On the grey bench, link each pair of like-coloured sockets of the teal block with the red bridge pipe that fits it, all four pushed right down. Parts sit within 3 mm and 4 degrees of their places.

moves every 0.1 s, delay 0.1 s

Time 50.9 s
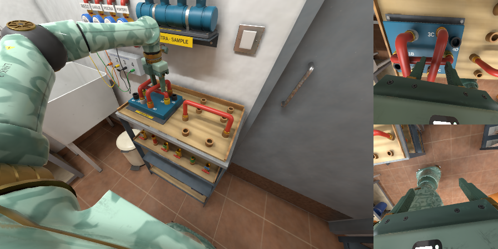C548 R569527265500600500592500460110e618496218 L465583381500600501578500437048e417523326

hold
L500499500
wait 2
L500488499
L500476499500501500500
L504470496500507500500
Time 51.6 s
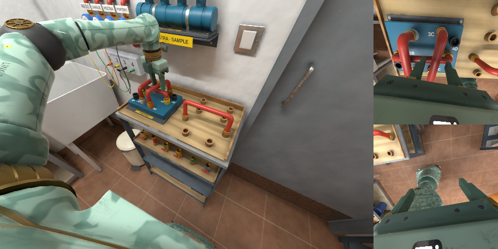C548 R569527265500600500592500460110e618496217 L465579381500600501578500437048e417522326

L510471492500514501500
L515474489500518501500
L518478488499518500500
L522481485499518500500
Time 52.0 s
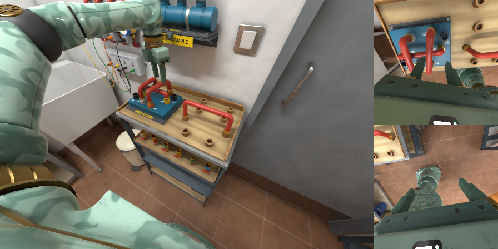C548 R569527265500600500592500460110e618496218 L470568378500600501564501423048e419517325

L525483483500518500500
L529484481500519500500
L531486479500519500500
L534489477500518500500
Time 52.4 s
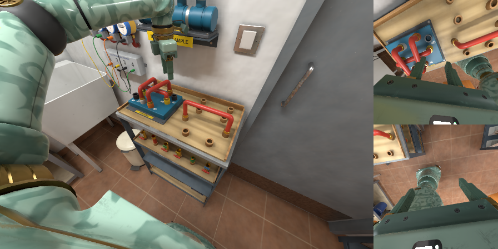C548 R569527265500600500592500460110e618496218 L481561371500600501540500409048e424514326

L535491476499518500500
L535493476499518500500
L535496476500518500500
L533500477500519500500
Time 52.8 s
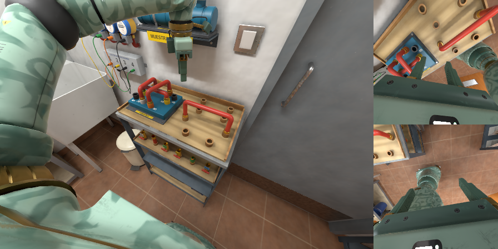C548 R569527265500600500592500460110e618496218 L496557361500600500515500401048e432511326

L531503478500519500500
L528505480500518500500
L525507481500518500500
L521510483499518500500
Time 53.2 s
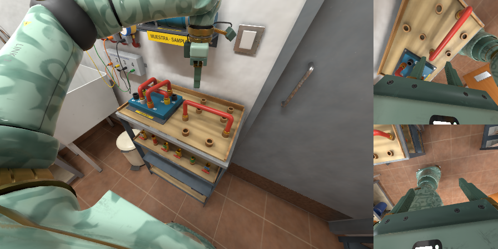C548 R569527265500600500592500460110e618496218 L509559352500600500488500401048e440512327

L519512485499518500500
L516515488500518499500e511509503
L513518490500517499500
L508518493500512500500
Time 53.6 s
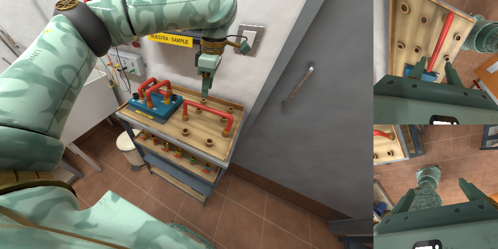C548 R569527265500600500592500460110e618496218 L516565346500600500462500408048e446515329

L504516496500508500500
L502510498
hold
L500500499
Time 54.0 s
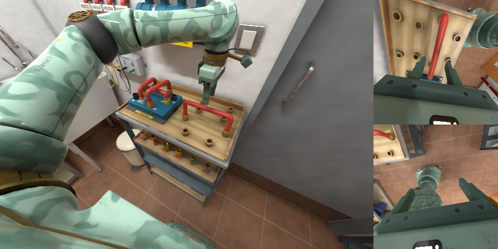C548 R569527265500600500592500460110e618496218 L518571345500600500453500412048e448520330

hold
hold
L500508500
L500516500
L500522500
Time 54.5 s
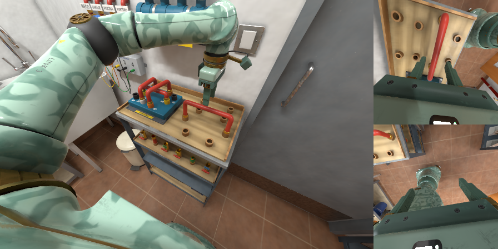C548 R569527265500600500592500460110e618496218 L519573345500600500453500412048e448521330

L500524500500500499492
L500524499
L500520499500500500494
L499513500
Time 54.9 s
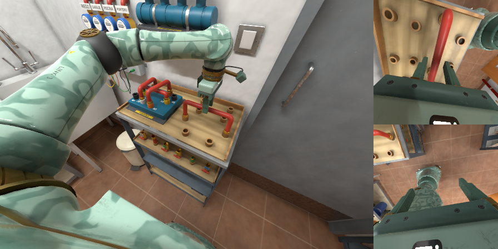C548 R569527265500600500592500460110e618496218 L519583345501600500453500412034e447527331

L500507500
L500503500
hold
hold
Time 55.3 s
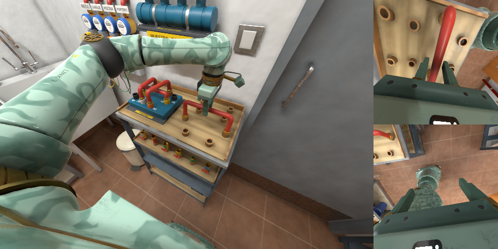C548 R569527265500600500592500460110e618496218 L519586345500600500453500412034e448529332

L499499499500500500466
hold
hold
L500499500
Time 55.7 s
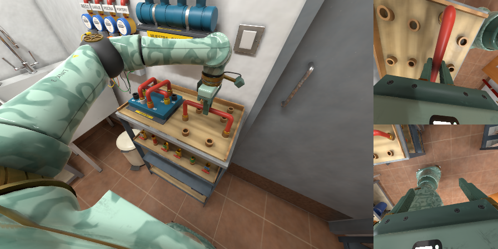C548 R569527265500600500592500460110e618496218 L519586345500600500453500412019e447529332

hold
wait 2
L500486499
L498471500
L491460504500498500500
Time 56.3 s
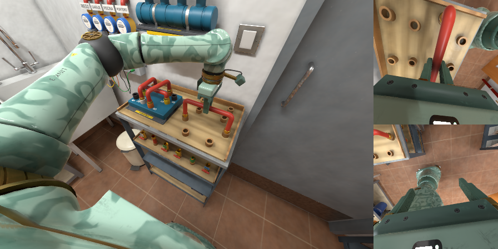C548 R569527265500600500592500460110e618496217 L519582345500600500453500412019e448528331

L481457509500496500500
L472458514500495500500
L466461518500494500500
L463466520500493500500
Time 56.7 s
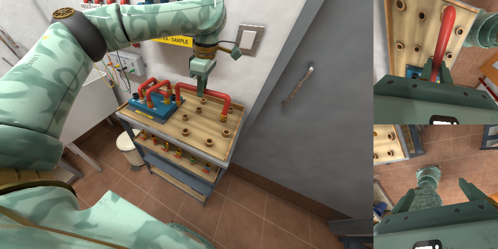C548 R569527265500600500592500460110e618496218 L510565349501600500458500409019e442519330

L460469521500493500500
L458473522500493500500
L457477524500492500500
L456482525500491501500
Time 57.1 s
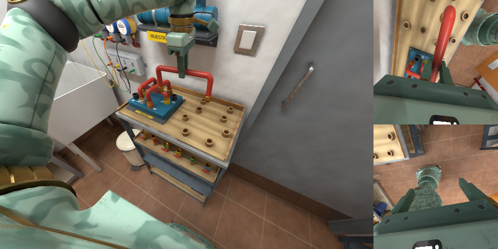C548 R569527265500600500592500460110e618496218 L493553358501600500467500405019e431513327

L455487526500491501500
L455493528500490500500
L455500530501490500500
L458510531501490501500
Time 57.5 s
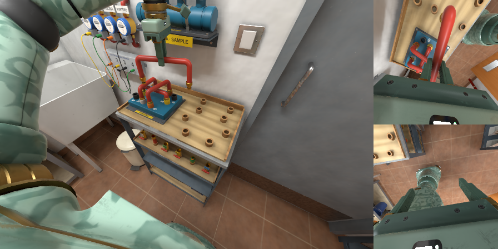C548 R569527265500600500592500460110e618496218 L474549370501600499481499402019e422512324

L462519530500490501500
L471529526500492500500
L479535522501494500500
L489533513
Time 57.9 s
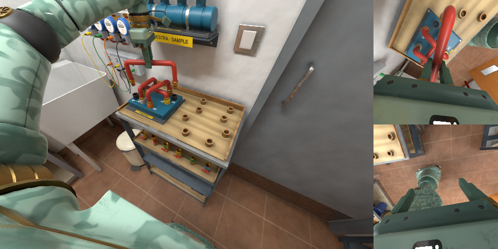C548 R569527265500600500592500460110e618496218 L459558382501600499494499400019e418518325

L496525505
L500513501
L501504500500500500500
hold
